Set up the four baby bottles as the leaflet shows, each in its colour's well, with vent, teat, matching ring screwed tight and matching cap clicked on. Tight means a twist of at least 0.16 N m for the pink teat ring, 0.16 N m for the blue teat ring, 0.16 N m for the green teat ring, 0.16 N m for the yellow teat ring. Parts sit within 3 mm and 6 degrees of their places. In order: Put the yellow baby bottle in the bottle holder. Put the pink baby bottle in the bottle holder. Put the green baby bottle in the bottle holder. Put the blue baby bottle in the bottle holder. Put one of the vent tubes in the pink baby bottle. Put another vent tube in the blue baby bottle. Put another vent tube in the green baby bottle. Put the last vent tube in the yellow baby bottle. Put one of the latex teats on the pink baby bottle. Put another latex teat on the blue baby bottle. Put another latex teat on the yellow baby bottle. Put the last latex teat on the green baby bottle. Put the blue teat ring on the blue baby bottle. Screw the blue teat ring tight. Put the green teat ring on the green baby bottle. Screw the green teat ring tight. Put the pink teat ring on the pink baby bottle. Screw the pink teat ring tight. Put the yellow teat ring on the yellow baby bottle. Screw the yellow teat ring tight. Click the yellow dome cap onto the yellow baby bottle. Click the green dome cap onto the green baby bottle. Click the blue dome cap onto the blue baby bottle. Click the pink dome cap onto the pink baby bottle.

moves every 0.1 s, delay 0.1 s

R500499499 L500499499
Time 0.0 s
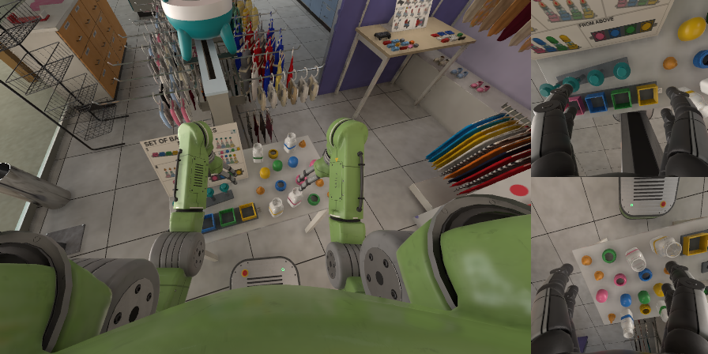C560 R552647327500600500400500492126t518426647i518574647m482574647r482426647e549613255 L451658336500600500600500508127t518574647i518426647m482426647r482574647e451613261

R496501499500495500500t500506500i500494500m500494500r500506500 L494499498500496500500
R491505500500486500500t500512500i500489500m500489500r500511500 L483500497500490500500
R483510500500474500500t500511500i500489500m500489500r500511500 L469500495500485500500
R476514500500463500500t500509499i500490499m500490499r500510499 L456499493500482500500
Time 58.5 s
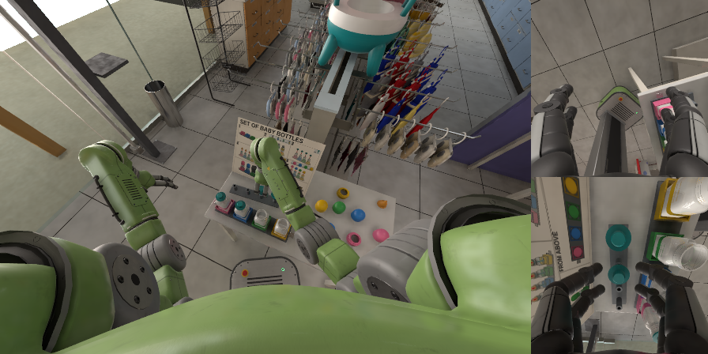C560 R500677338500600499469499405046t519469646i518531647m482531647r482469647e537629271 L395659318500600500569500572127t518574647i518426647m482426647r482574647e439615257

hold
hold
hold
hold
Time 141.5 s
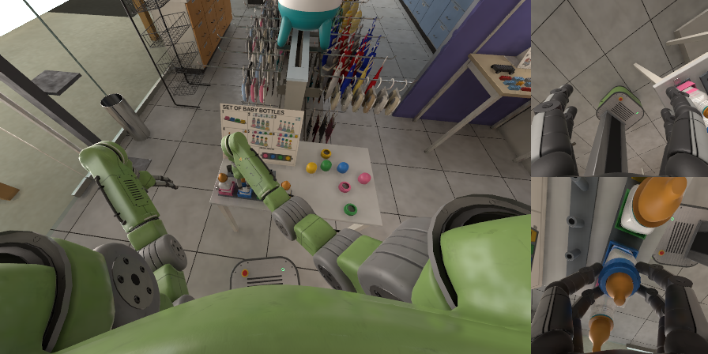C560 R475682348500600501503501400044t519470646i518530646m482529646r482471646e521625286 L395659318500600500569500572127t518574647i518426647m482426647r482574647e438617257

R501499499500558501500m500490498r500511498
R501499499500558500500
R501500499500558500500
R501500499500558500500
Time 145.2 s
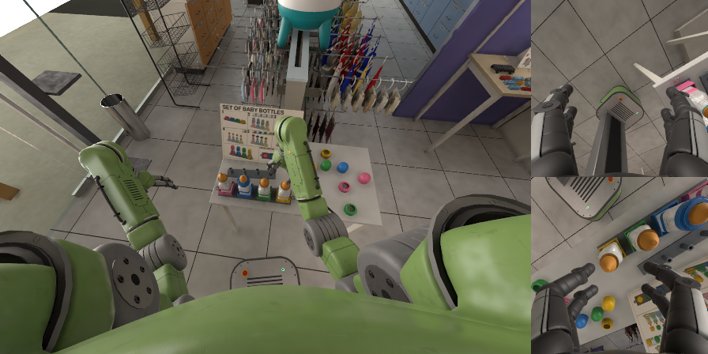C560 R525660343499600501416499554067t518458646i518542647m482541646r482458646e544624271 L394659318500600500569500572127t518574647i518426647m482426647r482574647e438617257

R563500488499481498500
R563501487499481498500
R563501486500481499500
R562501485500481499500
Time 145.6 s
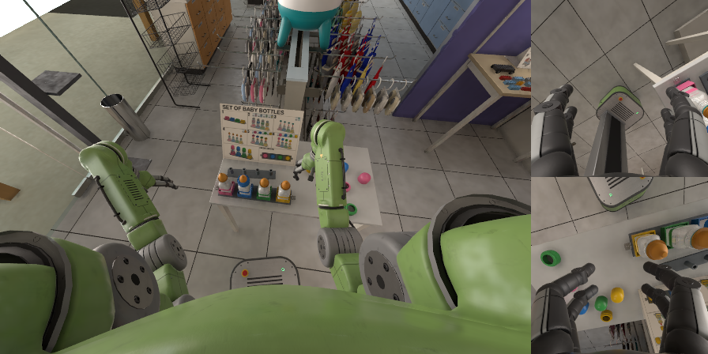C560 R552660338499600500404499528067t518458646i518542647m482541646r482458646e550622264 L394659318500600500569500573127t518574647i518426647m482426647r482574647e438617257

R562503484500480499500
R561507483500480499500
R560512483500481498500
R557520483500481498500
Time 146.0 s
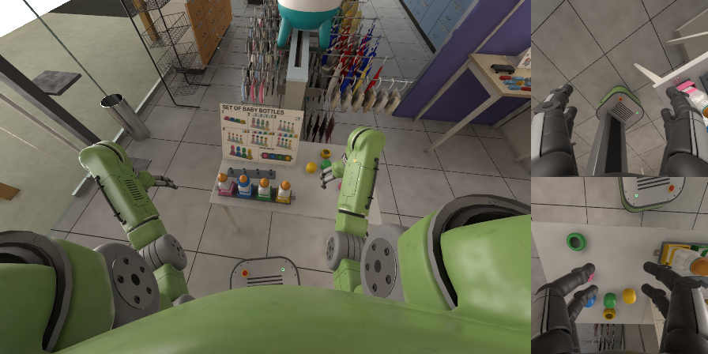C560 R578662332498600501400498500067t518458646i518542647m482541646r482458646e554621262 L394659318500600500569500573127t518574647i518426647m482426647r482574647e438617258

R554528483500481499500
R546538484500482499500
R538546487500483498500
R527551490500486498500
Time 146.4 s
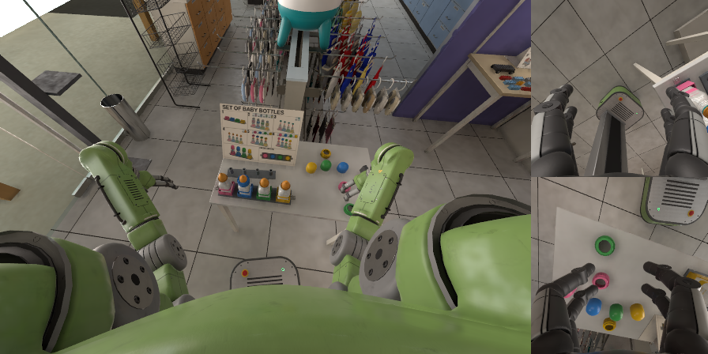C560 R598676326498600500404498473067t518458646i518542647m482541646r482458646e558625262 L394659318500600500569500572127t518574647i518426647m482426647r482574647e438617258

R517550493500489499500
R509543496501491499500
R504533497501493499500
R501521498
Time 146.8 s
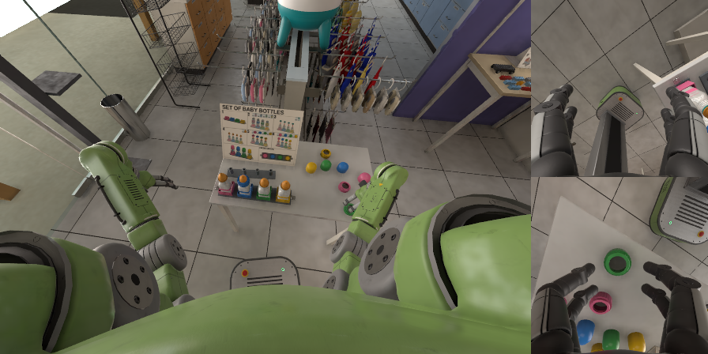C560 R605696323499600499409499458067t518458646i518542647m482541646r482458646e559631262 L394659318500600500569500572127t518574647i518426647m482426647r482574647e438617257

R500511499501499499500
hold
hold
R500500499
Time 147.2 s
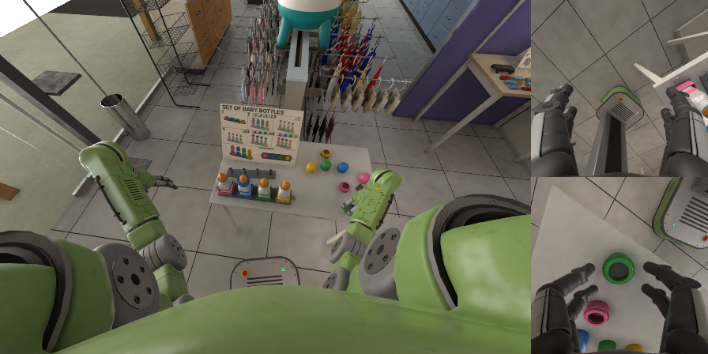C560 R605700324499600500410500456067t518458646i518542647m482541646r482458646e559632262 L394659318500600500569500572127t518574647i518426647m482426647r482574647e438617257

hold
hold
hold
R500505499t500505500i500495500m500495500r500505500
R500511498
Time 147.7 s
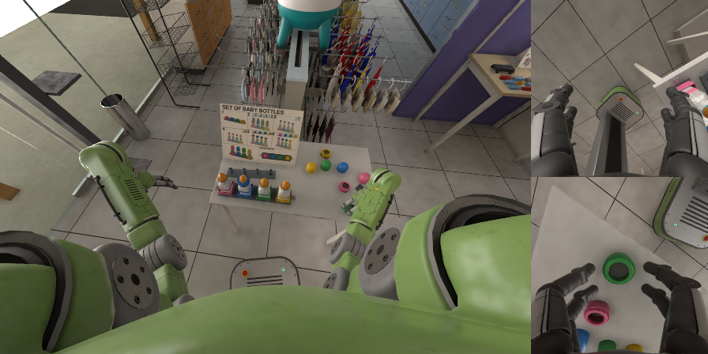C560 R605701324500600500410500456066t518459646i518541647m482541646r482459646e559632262 L394659318500600500569500572127t518574647i518426647m482426647r482574647e438617257

R500515498t500505500i500495500m500495500r500505500
R500516499t500505500i500495500m500495500r500505500
R500514499t500505500i500495500m500495500r500505500
R500510500t500505500i500495500m500495500r500505500
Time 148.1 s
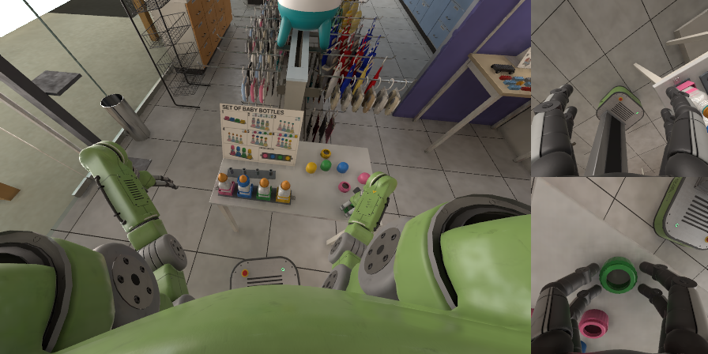C560 R605708323499600500410499456051t518467646i518534647m482534646r482466646e560634262 L394659318500600500569500572127t518574647i518426647m482426647r482574647e438617257

R500506499t500505500i500495500m500495500r500505500
Rt500505500i500495500m500495500r500504500
Rt500505500i500495500m500499500r500504500
Rt500501500i500498500m500498500r500501500
Rt500504499i500493498m500493498r500506499
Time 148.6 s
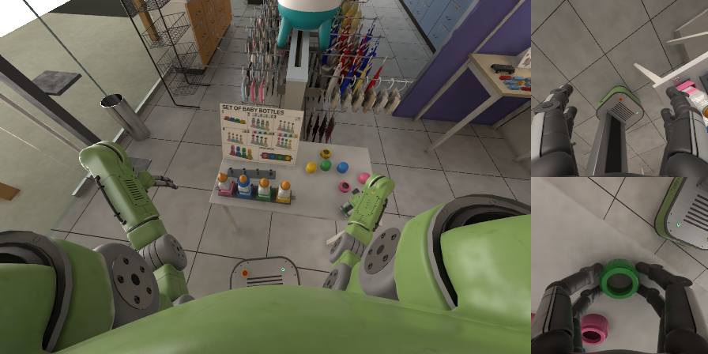C560 R605709323500600500410500456044t518470647i518531647m482532647r482469646e560634262 L394659318500600500569500572127t518574647i518426647m482426647r482574647e438617257

Rt500508498i500488497m500487497r500511498
R500498499500499500500t500510497i500486496m500485496r500514497
R499490499500492499500m500486497
R499479500500484499500
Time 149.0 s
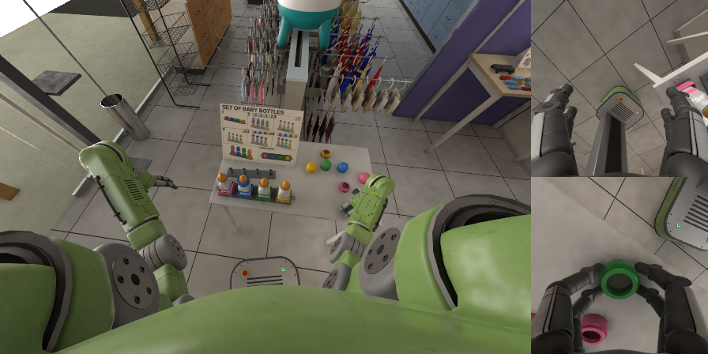C560 R605707323500600500412500452042t519471646i518529646m482530646r482470646e559634262 L394659318500600500569500572127t518574647i518426647m482426647r482574647e438617257

R498465501500474500500
R496453501500466500500
R490447503499460500500
R484445505499457500500
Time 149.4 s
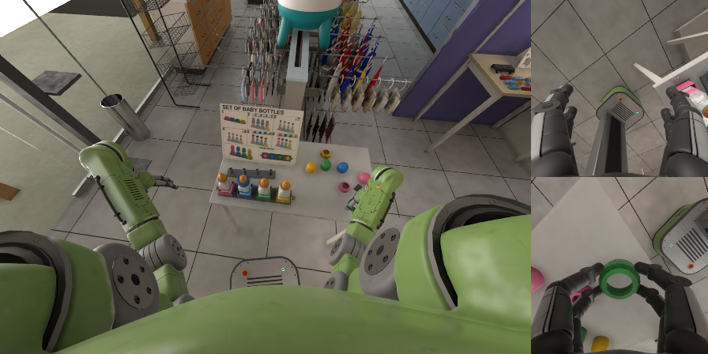C560 R603689324501600500444501417042t519471646i518529646m482530646r482470646e558628261 L394659318500600500569500572127t518574647i518426647m482426647r482574647e438617257

R477446508499455501500
R471450510499455501500
R464455512499455501500
R458462514499455501500
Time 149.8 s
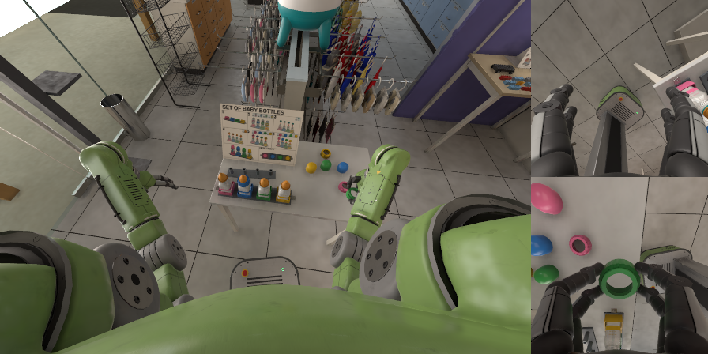C560 R591668328501600500507500400041t519471646i518529646m482530646r482470646e555618261 L394659318500600500569500572127t518574647i518426647m482426647r482574647e438617258

R452470515499455501500e493488504
R447477515499455501500e493496506
R444484514500455501500e492497506
R443489514500455501500e492496507
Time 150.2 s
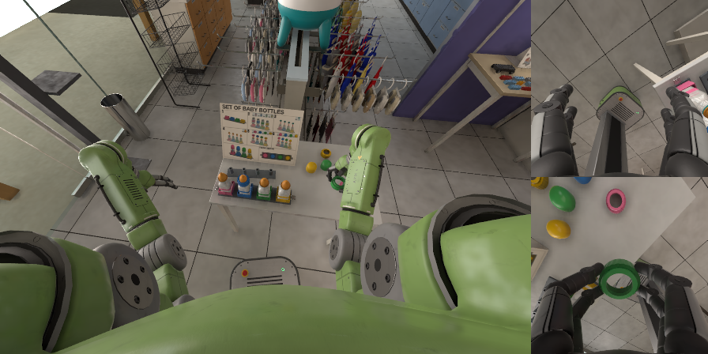C560 R569657335501600500567499426041t519471646i518529646m482530646r482470646e552614262 L394659318500600500569500572127t518574647i518426647m482426647r482574647e438617258

R442493513499455501500e491497509
R442496512499455501500e491499511
R442499510500455501500e489499511
R440499509500455502500e488497511
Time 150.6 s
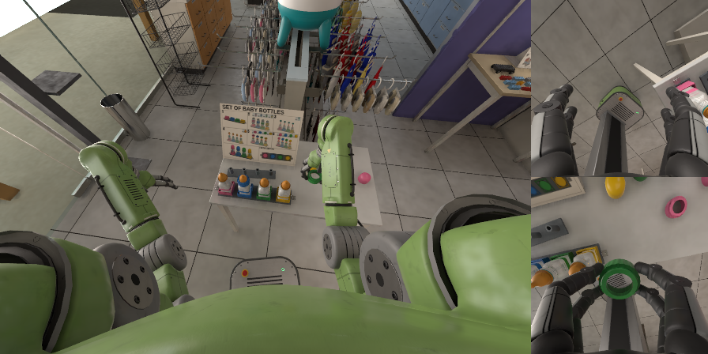C560 R544655340502600500599498484041t519471646i518529646m482530646r482470646e548613266 L394659318500600500569500572127t518574647i518426647m482426647r482574647e438617257

R440499507500455502500
R440500506500455501500
R441502505500458501500
R442505504500462501500
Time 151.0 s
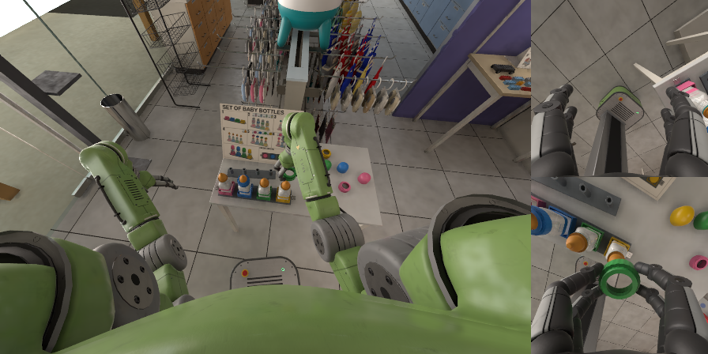C560 R519656343501600499588499548041t519471646i518529646m482530646r482470646e541611272 L394659318500600500569500573127t518574647i518426647m482426647r482574647e438617257

R448513502500468502500
R456521501501474502500
R472526500501480501500
R486526499501484501500
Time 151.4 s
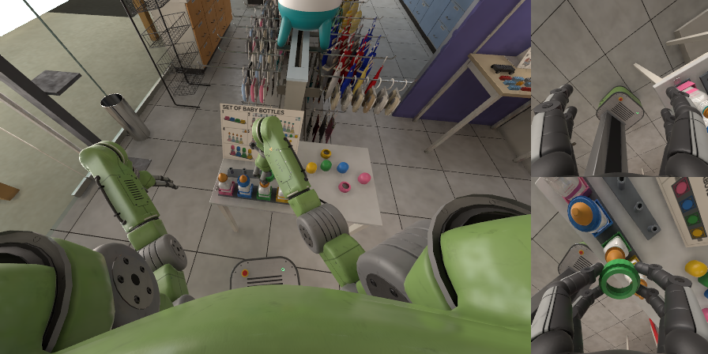C560 R501664344501600500562499578041t519471646i518529646m482530646r482470646e535613276 L395659318500600500569500572127t518574647i518426647m482426647r482574647e438617257

R496519499500491501500
R500510499
R501504499
R501501499501500501500
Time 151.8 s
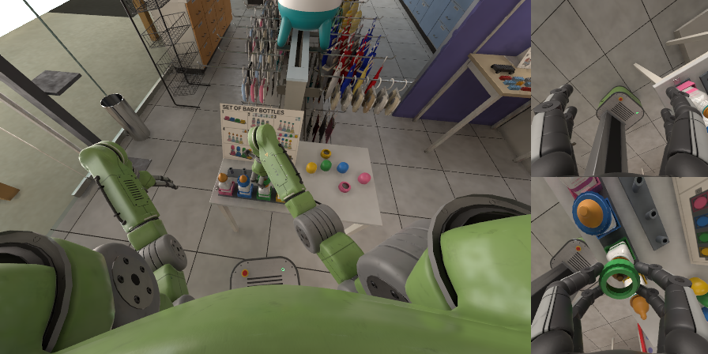C560 R499670344501600499556500583041t519471646i518529646m482530646r482470646e534615276 L394659318500600500569500572127t518574647i518426647m482426647r482574647e438617257

hold
hold
R501505500
R501512500
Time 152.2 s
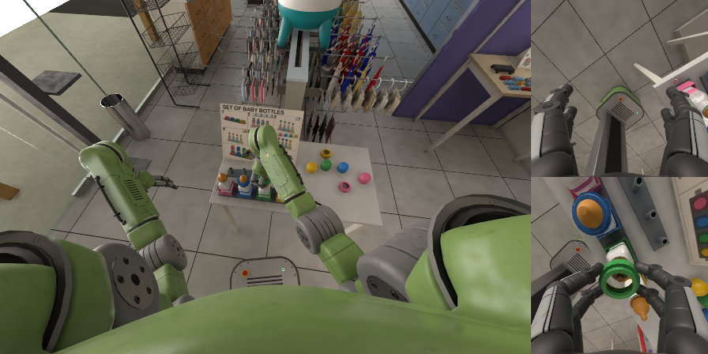C560 R499671344500600500556500583041t519471646i518529646m482530646r482470646e535616276 L395659318500600500569500572127t518574647i518426647m482426647r482574647e438617257

R501516499
R501517499
R501515499
R501511499
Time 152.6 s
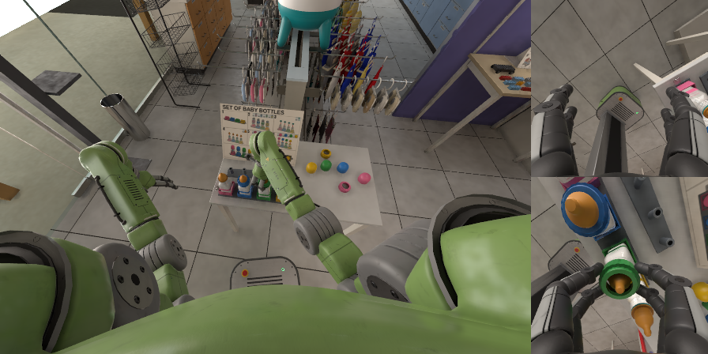C560 R499678344500600500556500583041t519471646i518529646m482530646r482470646e535619276 L395659318500600500569500572127t518574647i518426647m482426647r482574647e438617257

R501506499
R501504499
R501502499
hold
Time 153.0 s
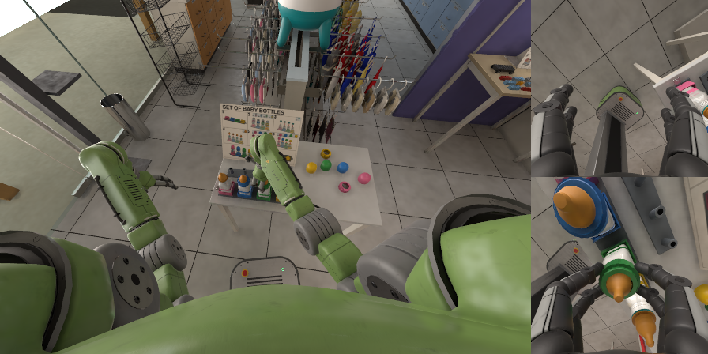C560 R499680345500600500556500583041t519471646i518529646m482530646r482470646e535619276 L395659318500600500569500572127t518574647i518426647m482426647r482574647e438617257

hold
R501501499500513500500t500508498i501488498m501488498
R501502499500527500500
R501502499500540501500
R501502498500550501500
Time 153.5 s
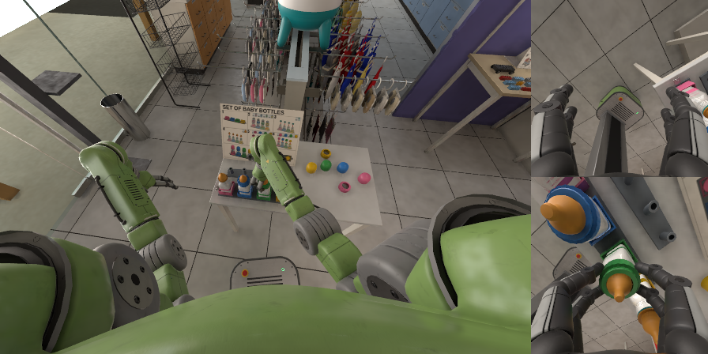C560 R499680345500600500575500566042t519472646i518529647m482530646r482471646e535621276 L394659318500600500569500572127t518574647i518426647m482426647r482574647e438617257

R501502498500555500500i501489498m501488498r501512497
R501502498500556500500m501488498r501511497
R501502498500556500500t499507498m501488498r501511497
R501502498499556500500m501488498
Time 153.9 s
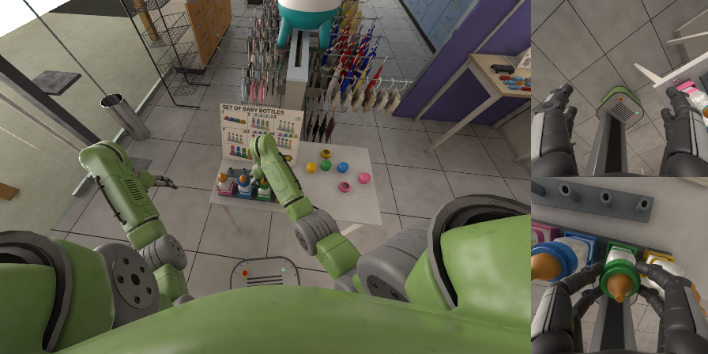C560 R499680345500600501600500492042t519472646i518529647m482530646r482471646e535624276 L395659318500600500569500572127t518574647i518426647m482426647r482574647e438617257

R501502498499556500500
R501502498500557500500
R500502498500556500500
R500502498500556501500
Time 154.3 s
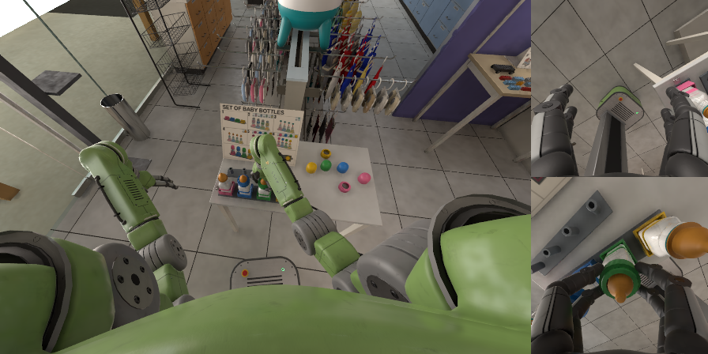C560 R499680345500600500561500421042t518471646i518529647m482531646r482471646e534627277 L394659318500600500569500572127t518574647i518426647m482426647r482574647e438617257

R501502498500556500500
R501502498500556500500
R500502499500556500500
R501502498500556500500
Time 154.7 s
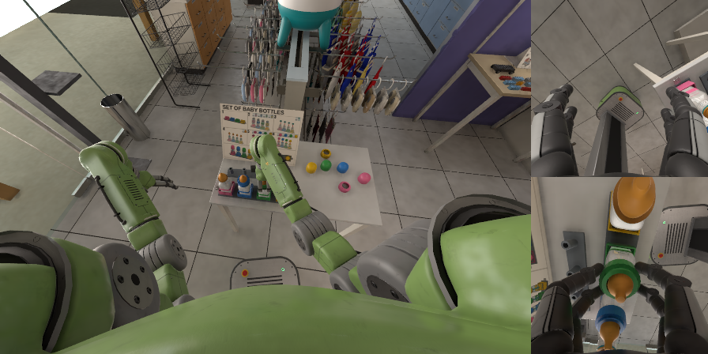C560 R499680345500600500483500401042t518471646i518529647m482530646r482471646e534629277 L394659318500600500569500572127t518574647i518426647m482426647r482574647e438617257

R501502498500556500500
R500502499500556501500
R501502499500556500500
R501502498500556500500
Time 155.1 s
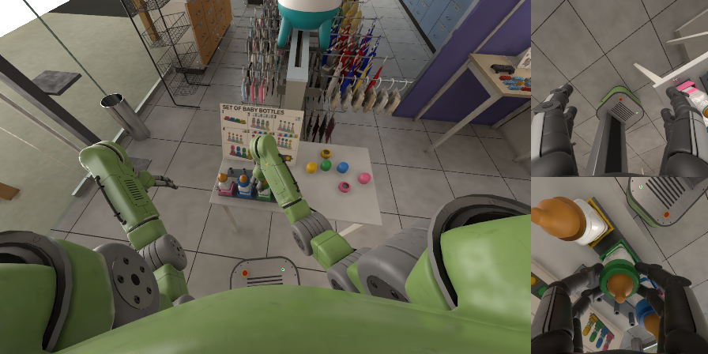C560 R499680345500600501416500445042t518471646i518529647m482530646r482471646e534632277 L394659318500600500569500572127t518574647i518426647m482426647r482574647e438617257

R501502498500556500500
R501502499500556500500
R501502499499556500500
R501502498500556500500
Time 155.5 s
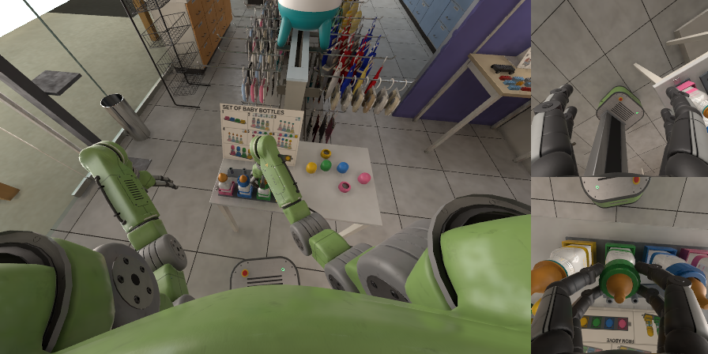C560 R499680345500600501403500525042t518471646i518529647m482530646r482471646e534634278 L395659318500600500569500572127t518574647i518426647m482426647r482574647e438617257

R501502498500556500500
R501502499500556500500
R501502499500556500500
R501502498500554500500
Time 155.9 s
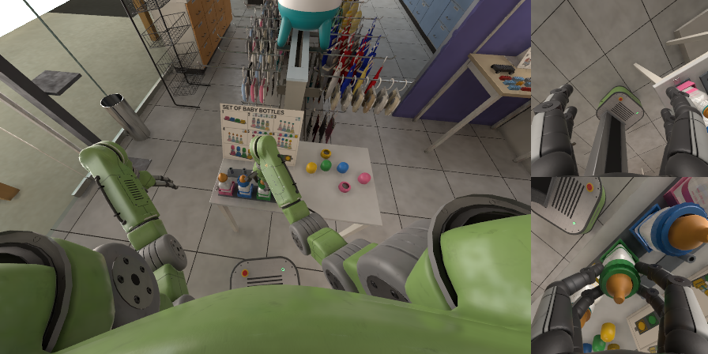C560 R499681345500600501462499592042t518471646i518529647m482530646r482471646e534636278 L395659318500600500569500572127t518574647i518426647m482426647r482574647e438617257

R501502498500546501500
R502502498500535501500
R502502498499519500500
R501502498499507500500
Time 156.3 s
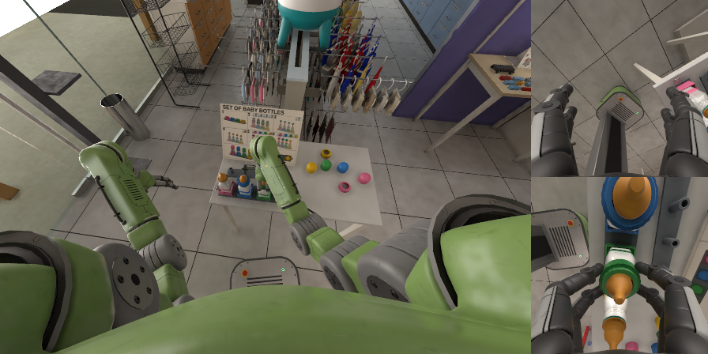C560 R499681345500600501510499599042t518471646i518529647m482530646r482471646e534637278 L395659318500600500569500572127t518574647i518426647m482426647r482574647e438617257

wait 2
R501500498t500505499i500492498m500491498r500508498
Rt500502500i500497500m500497500r500503500
R501500498t500499500i500501500m500501500r500499500
Rt500499500i500501500m500501500r500499500
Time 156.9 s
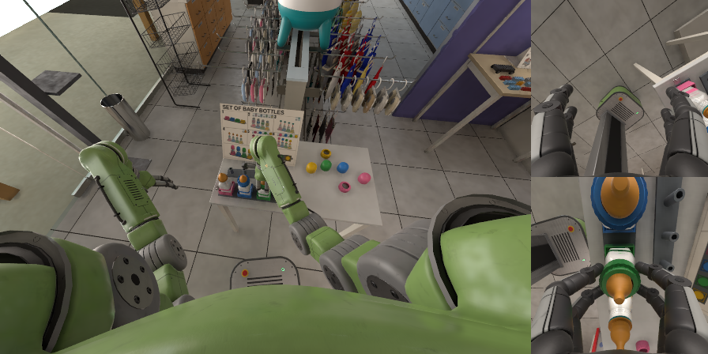C560 R499680345500600500513500599045t518470646i518531647m482532647r482470646e534637278 L395659318500600500569500572127t518574647i518426647m482426647r482574647e438617257

Rt500498500i500502500m500501500r500498500
R501500499500498500500t500497500i500502500m500502500r500497500
R501500499500487500500t500496500i500503500m500503500r500496500
R501499499500474500500i500503500m500503500r500498500
R501499499500461500500i500502500m500502500r500499500
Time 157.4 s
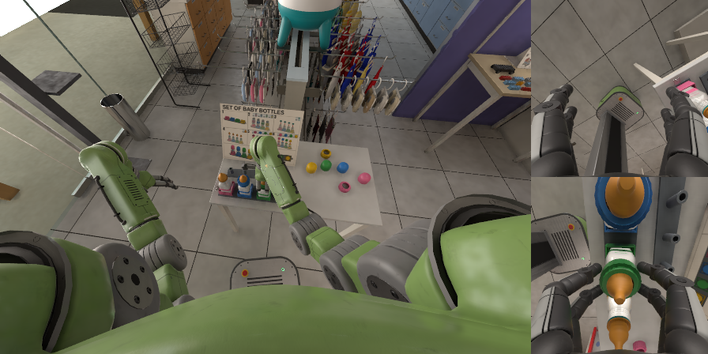C560 R499681344500600500500500600051t518467646i518534647m482535647r482467646e534636278 L395659318500600500569500572127t518574647i518426647m482426647r482574647e438617257

R501499500500451500500m500501500
R501499499500446500500i500501500r500499500
R501499499500445500500t500499500
R501499499500445500500r500498501
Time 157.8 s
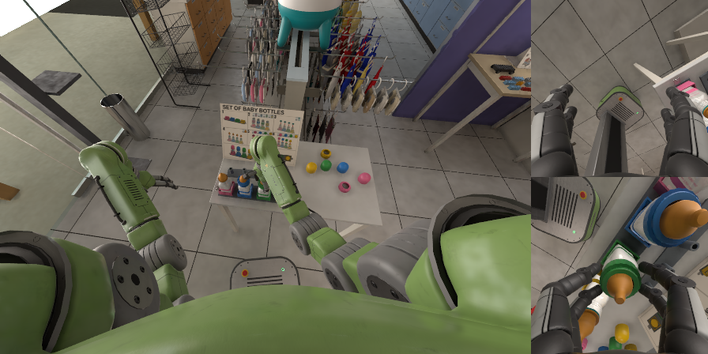C560 R499681344500600500433500574053t518466646i518535647m482536646r482466646e534635277 L395659318500600500569500572127t518574647i518426647m482426647r482574647e438617257

R501500499500445500500
R501500500500445500500
R501500499500445500500
R501499499500445500500
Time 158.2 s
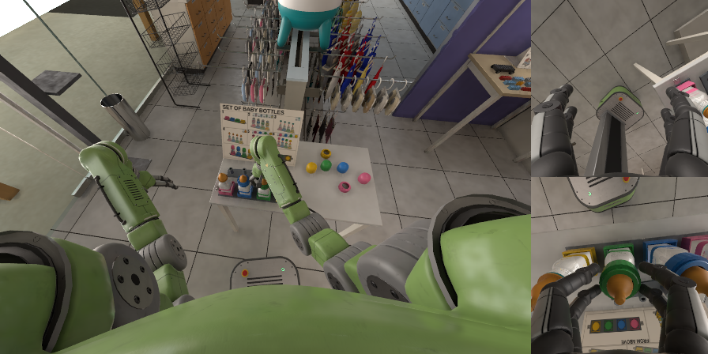C560 R499681345500600500400500501054t518465646i518535647m482536646r482464647e534633277 L395659318500600500569500572127t518574647i518426647m482426647r482574647e438617257

R501499499500445500500
R501499499500445500500
R500499499500445500500
R500499500500445500500
